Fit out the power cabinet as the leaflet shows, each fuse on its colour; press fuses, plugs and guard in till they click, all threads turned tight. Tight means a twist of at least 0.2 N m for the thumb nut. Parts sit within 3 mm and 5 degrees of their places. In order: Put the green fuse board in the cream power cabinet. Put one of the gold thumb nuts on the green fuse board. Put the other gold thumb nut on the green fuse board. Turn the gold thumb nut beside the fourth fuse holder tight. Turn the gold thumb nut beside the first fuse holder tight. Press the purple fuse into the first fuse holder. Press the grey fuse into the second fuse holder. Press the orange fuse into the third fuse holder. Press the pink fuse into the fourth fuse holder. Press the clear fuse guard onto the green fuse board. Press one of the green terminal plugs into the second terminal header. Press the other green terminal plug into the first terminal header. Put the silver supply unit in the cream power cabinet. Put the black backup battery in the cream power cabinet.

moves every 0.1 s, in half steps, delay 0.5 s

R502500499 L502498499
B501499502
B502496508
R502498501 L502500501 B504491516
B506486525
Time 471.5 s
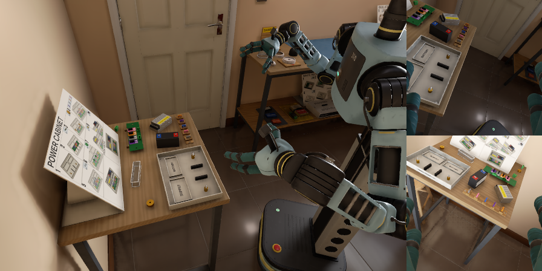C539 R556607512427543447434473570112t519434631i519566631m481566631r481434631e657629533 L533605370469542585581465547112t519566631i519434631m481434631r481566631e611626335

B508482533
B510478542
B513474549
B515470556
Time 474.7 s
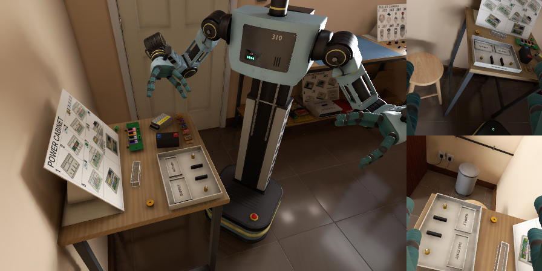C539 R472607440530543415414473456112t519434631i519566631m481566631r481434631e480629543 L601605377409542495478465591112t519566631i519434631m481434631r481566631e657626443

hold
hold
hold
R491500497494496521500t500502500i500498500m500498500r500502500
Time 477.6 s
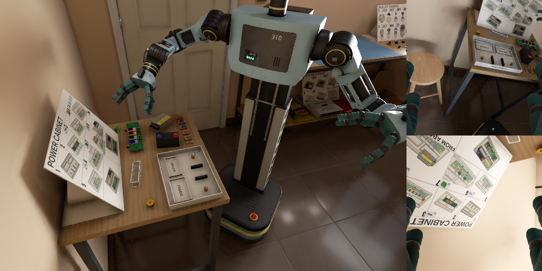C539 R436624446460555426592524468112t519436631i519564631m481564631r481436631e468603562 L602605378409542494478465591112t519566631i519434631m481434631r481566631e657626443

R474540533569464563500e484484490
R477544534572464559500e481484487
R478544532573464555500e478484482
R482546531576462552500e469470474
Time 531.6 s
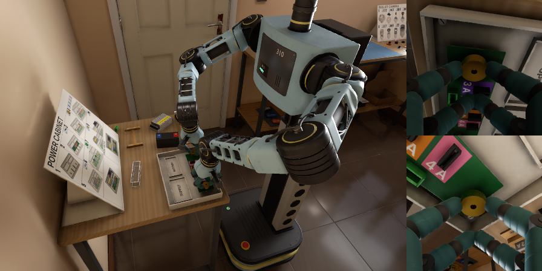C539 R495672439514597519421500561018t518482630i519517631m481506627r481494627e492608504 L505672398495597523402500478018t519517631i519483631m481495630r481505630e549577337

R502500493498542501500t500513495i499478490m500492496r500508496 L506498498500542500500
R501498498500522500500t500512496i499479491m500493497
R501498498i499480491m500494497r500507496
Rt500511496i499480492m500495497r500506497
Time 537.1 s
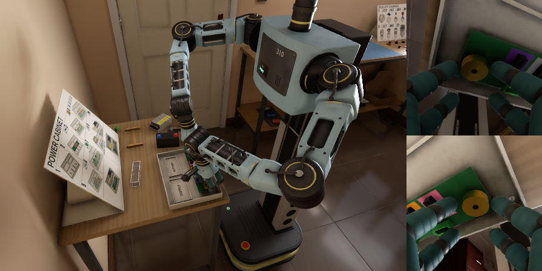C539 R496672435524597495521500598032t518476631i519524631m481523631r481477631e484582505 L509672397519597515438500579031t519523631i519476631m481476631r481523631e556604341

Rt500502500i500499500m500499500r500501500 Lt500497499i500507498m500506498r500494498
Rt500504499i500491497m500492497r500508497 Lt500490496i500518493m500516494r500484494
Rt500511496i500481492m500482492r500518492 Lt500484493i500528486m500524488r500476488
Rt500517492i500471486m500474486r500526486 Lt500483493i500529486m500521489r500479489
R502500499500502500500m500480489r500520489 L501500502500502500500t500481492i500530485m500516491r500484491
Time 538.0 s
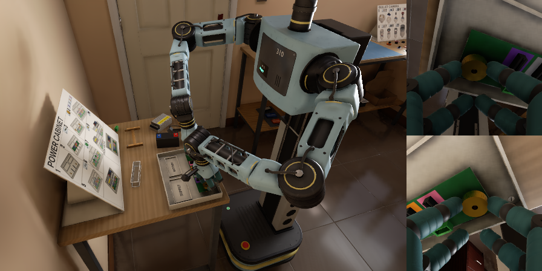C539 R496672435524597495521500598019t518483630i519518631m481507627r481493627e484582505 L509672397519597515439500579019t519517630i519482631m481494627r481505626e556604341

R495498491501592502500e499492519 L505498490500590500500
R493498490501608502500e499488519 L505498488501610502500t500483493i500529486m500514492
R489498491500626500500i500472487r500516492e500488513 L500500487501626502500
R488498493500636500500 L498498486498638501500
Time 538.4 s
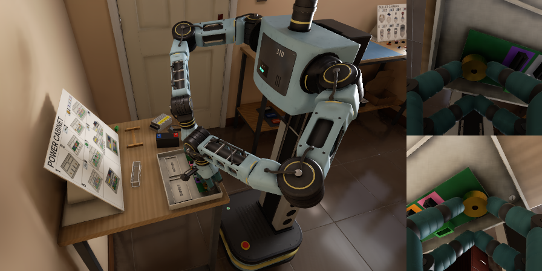C539 R496672434523597492531500595018t518484630i519518631m481505627r481495627e484582506 L509672397521597513447500585018t519517630i519483631m481495626r481505627e555604341

R486498496500644500500t500515494i500473487m500486492r500515492 L493498485498644501500m500514493r500486493
R485500498500646500500i500473488r500514492 L492498486500646500500e476474505
R484500503498648501500t500514495i500475489m500487494r500513493 L488498489500646500500t500484494i500528487r500487493e481468499
R485498505498648501500m500488494r500512493 L485498492500646500500e486468496
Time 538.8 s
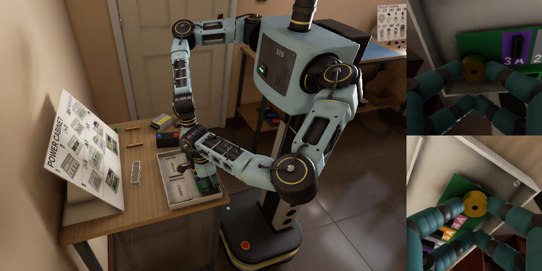C539 R495672432515597482576500565018t518484630i519518631m481505627r481495627e483580509 L510672394524597500499500600018t519517630i519483631m481495626r481505627e551603343

R488498508500648500500t500513495i500476490m500489494r500511494 L484498496500646500500i500527487m500513493r500488493e493470492
R489500512500648500500t500513495i500478490m500490494r500510494 L483500499499646498500t499485494i500526488m500512494r500488494e500470487
R492500515500648500500t500512495i500479491m500491495r500509495 L484500503499646498500i500524489m500511494r500489494e505470484
R495500516501648502500t500512496i500480492m500492496 L485500507498646501500t500486495m500510495r500490495e509466481
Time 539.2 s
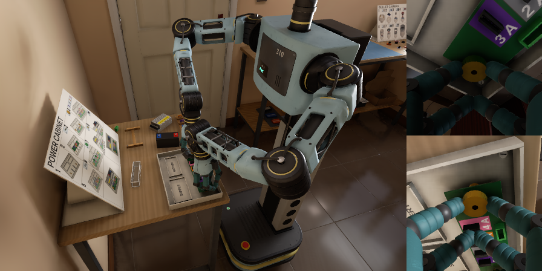C539 R492672432497597477599500486018t518484630i519518631m481505627r481495627e484582510 L509672391516597482575500566018t519517630i519483631m481494627r481505627e547599344

R499500517501646502500m500491496 L486500510500646500500i500523490
R503500516500646500500t500514495i500479491m500490495r500511495 L490498514500646500500r500491495
R507500517500648500500e513540473 L492500515499646498500
R509500516500648500500t500514495i500481492r500509495e513536475 L495500518500646500500
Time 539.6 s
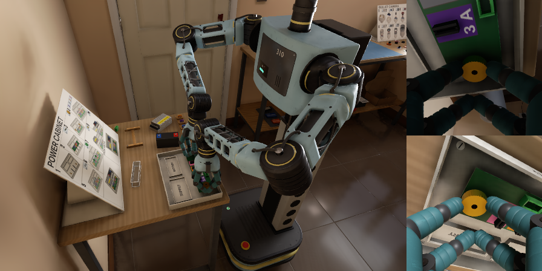C539 R489672434480597487552500415018t518483630i519517631m481506627r481494627e485588508 L505672390496597476599500485018t519517630i519483631m481494627r481505627e546593342

R512500513502648499500t500513495i500482492m500491495e514536479 L499500519500646500500t499486495i500522490m500509495
R516500510502648499500i500483493m500492496r500508496e515536487 L503498518500646500500i500521491r500492496
R517500507500648500500e515536495 L507500517500646500500t500487495m500508496
R518500505500648500500t501514495i500482493m500491496r500509496e515534502 L509500516500646500500
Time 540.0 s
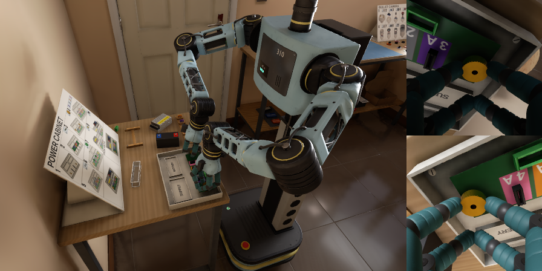C539 R488672437477597507469499405018t518482631i519516630m481506627r481494628e486595504 L502672392479597487552500415018t519518630i519483631m481494627r481506627e549588338

R519500501500646500500t501515495i500481492m500490495r500510495e516534510 L513500515500646500500
R520500496499646498500e515532516 L514498512500646500500
R517500493499642498500 L515498508500642500500t499485495i500522490m500510495r500490495
R514498490499638498500t500514495i500482492m500491495r500509495 L516498505500636500500t499485494i500523489m500511494
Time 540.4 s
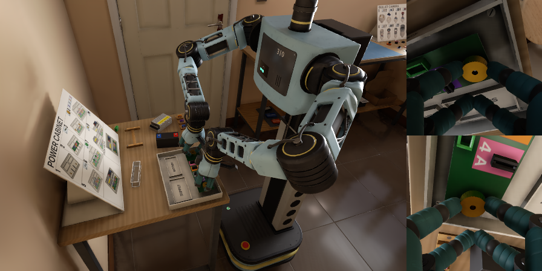C539 R491672439491597522407500463019t518482631i519516630m481506627r481494628e489601501 L502672396477597508468500405018t518518630i519483631m481494627r481506627e552581336

R511498488500624500500t500512495i500482493m500492496r500508496 L515500502500624500500r500489494
R509498489500610500500t500511496i500483494m500493497r500507497 L515500500500612500500t500486495m500510495r500490495
R505500490499592498500i500484494m500494497r500506497 L512498498500594500500i500523490e478500517
R504500493499574498500e508510519 L510498499500574500500
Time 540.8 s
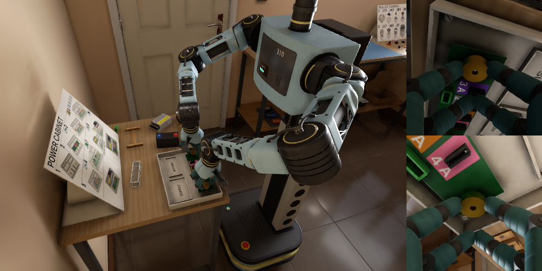C539 R494672439511597521412500548018t518482631i519517631m481506627r481494628e491607504 L505672398491597522407500463018t519518630i519483631m481494627r481506627e549576337

R503500495499546498500 L506500500500546500500
Rm500495497r500506497 L504500501500524500500
Rt501509497i499484494m500495498
Ri499484494r500505498
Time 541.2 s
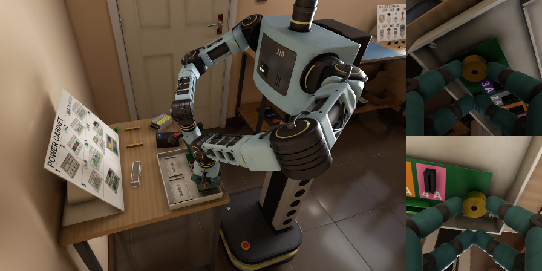C539 R496672437522597508466500594019t518483630i519518631m481506627r481494628e494611509 L507672398508597522406500534018t519517630i519483631m481494627r481506627e546577339

Lt500487495i500522490m500509495r500491495
R502498499500500500500t500507498i499488496m500496498r500504498 Lt500490497i500517493m500506497r500494497
Rt500502499i500496499m500499499r500502499 Lt500497499i500506498m500502499r500498499
Rt500499500i500501500m500501500r500499500 Lt500501500i500499500m500499500r500501500
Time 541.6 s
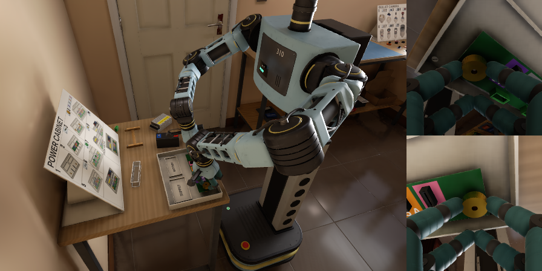C539 R496672436524597502492500600019t518483630i519518631m481506627r481494628e495612510 L508672398514597520419500558018t519517630i519483631m481494627r481506627e544576341

R502500501t500497500i500503500m500503500r500497500 Lt500503500i500497500m500497500r500503500
Rt500495500i500504500m500505500r500495500 Lt500505500i500496500m500495500r500505500
Rt500494501i500505500m500511502r500488502 Lt500506500i500495500m500489502r500511502
Rt500497500i500503499m500512502r500487502 Lt500503501i500497500m500488503r500512503
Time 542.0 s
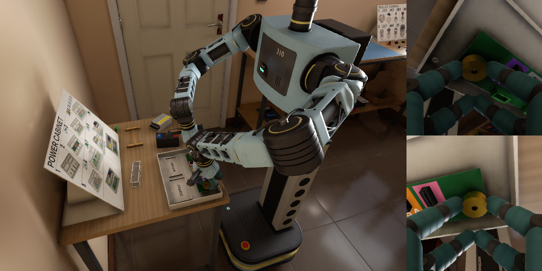C539 R496672436524597502493500600019t519483630i519518631m481506628r481494628e495612510 L508672398514597520419500559019t519517630i519482631m481494627r481506627e544576341

Rt500499500i500501499m500510502r500489502 Lm500490503r500511503
R502498501500498500500 L501498502500496500500m500493502
R501498504500486500500m500504501 L501498502500486500500r500504501e508510493
R501498504500470500500r500498501 L499498502500470500500e519520486
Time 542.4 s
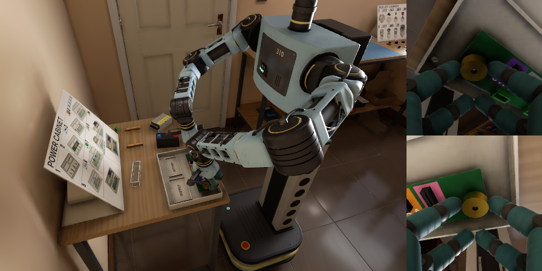C539 R496672436524597502493500600027t519479631i519522632m481511628r481490628e495612510 L508672398514597520419500559027t519522630i519479631m481490627r481510627e544577341

R500500506500450500500 L497500503500450500500
R499500509500432500500 L495500504501432502500m500499500
R497500511500410500500 L490500503499410502500r500501500
R495498512500390500500 L489498503500392500500
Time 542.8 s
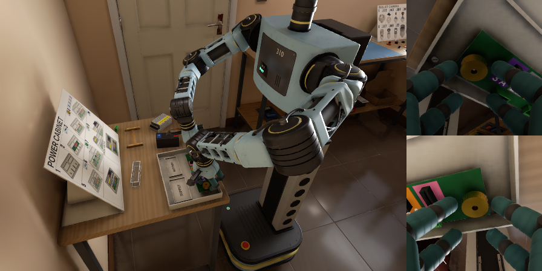C539 R496672436524597502492500600031t519477631i519524631m481521630r481478630e495612510 L508672398514597520418500558031t519524631i519476631m481479631r481522631e545577340

R491498513500374500500 L485498500500374500500e521500485
R489498512500362500500 L485498498500362500500e517504488
R486500508500358500500 L488500495500356500500e514510492
R485500505500354500500 L489500493500354500500e511520495
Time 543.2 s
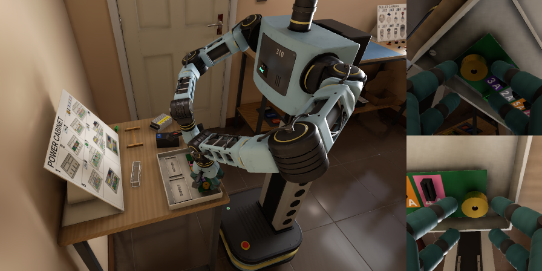C539 R496672437522597509462500592031t519477631i519524631m481523631r481477631e493610507 L507672398507597523405500530031t519524631i519476631m481477631r481523631e549579337

R484498501500354500500e482464489 L490498488501352502500e506528500
R483498499500354500500e482460497 L492498488501352502500
R486498496500354500500e484462503 L496498487501352502500
R488498493500354500500e485462511 L500498485501354502500
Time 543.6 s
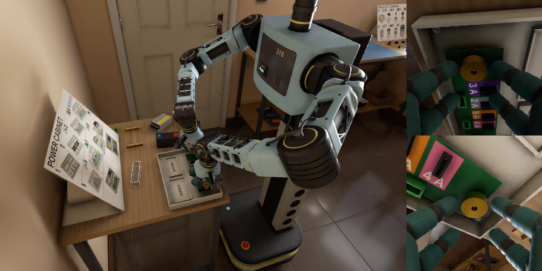C539 R494672439510597522409500541031t519477631i519524631m481523631r481477631e491606502 L504672398490597521410500457031t519524631i519476631m481477631r481524631e552580335

R491498490500354500500e486464517 L504500484501354502500
R493498485500354500500e487462521 L508500485500352500500
R497500484500356500500e489462524 L511500488500352500500
R499500484500354500500e490462528 L514498490498354501500
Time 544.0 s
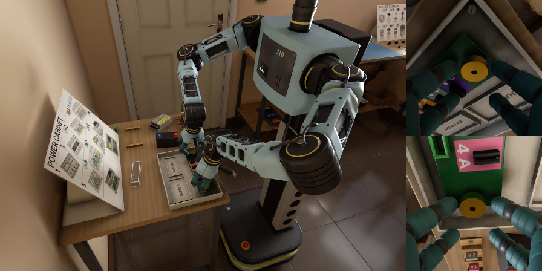C539 R490672439489597521410500456031t519477631i519524631m481523631r481477631e488599501 L502672395477597506475500403031t519524631i519476631m481477631r481524631e552585336

R504498484500354500500e490460530 L517498493498354501500
R508498485500354500500e492458528 L518498497498354501500
R513498488500354500500 L519500501500354500500
R515498489500354500500 L520500502500354500500
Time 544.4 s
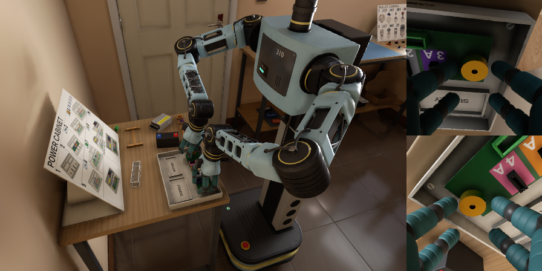C539 R488672436476597506476500403031t519477631i519524631m481523631r481477631e486593504 L503672392481597486558500419031t519524631i519476631m481477631r481524631e549591339

R517498493500354500500 L519500507501354502500
R517498495500354500500 L517500509498354501500e510526505
R518498499500354500500 L514500512498354501500e513522502
R518498503500354500500 L511500515498356501500e518522499
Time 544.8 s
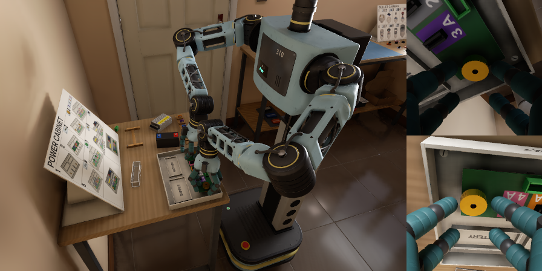C539 R489672433480597486559500419031t519477631i519524631m481523631r481477631e484586509 L505672390499597476600500493031t519524631i519476631m481477631r481524631e547597343

R516498505499358498500 L509500516500360500500e525522494
R517500509499364498500 L505498517500364500500e528518489
R514498510498376499500 L502498514500376500500
R512500511498390501500 L500498513500390500500
